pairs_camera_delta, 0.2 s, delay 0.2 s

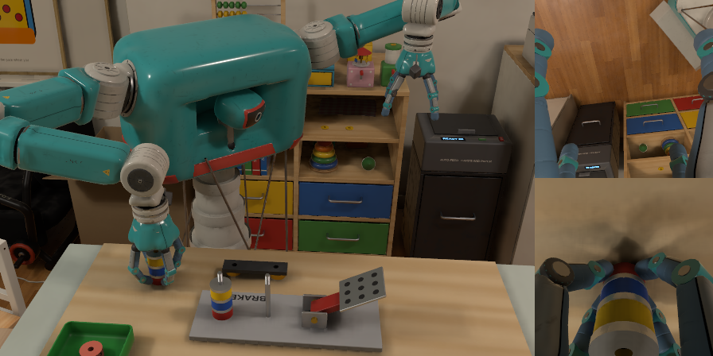R -194 172 1036, 1 87 50, 62 38 -68, 28, tips 0 -21 122, 21 0 122, 0 21 122, -20 0 122. L 319 -164 1285, 1 87 50, -86 27 -44, 126, tips 0 73 123, 73 0 123, 0 -73 123, -73 0 123. Camera 684, -2 -87 -50

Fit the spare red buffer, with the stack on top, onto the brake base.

R: position x=+0 y=-6 z=-4 grip=-15 thumb thumb_x=+0 thumb_y=+14 thumb_z=-7 index index_x=-20 index_y=+0 index_z=-10 middle middle_x=+0 middle_y=-20 middle_z=-10 ring ring_x=+20 ring_y=+0 ring_z=-10 | L: position x=+0 y=+0 z=+0
